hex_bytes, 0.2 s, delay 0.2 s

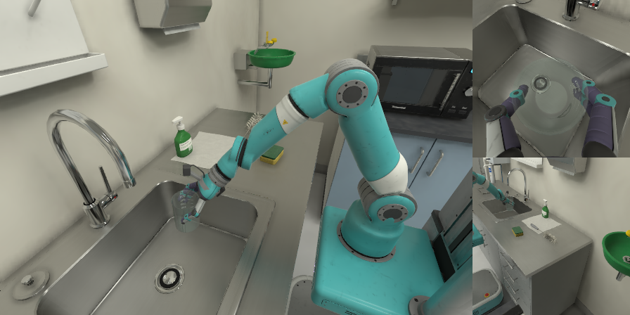R -152 458 424, -72 67 -17, -23 0 97, 62, tips 0 -40 122, 10 35 123, -10 37 123. Camera 1429, -1 57 82, 100 2 0

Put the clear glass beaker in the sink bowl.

78E782A1D8567E97B88F3800800800800800800800800800
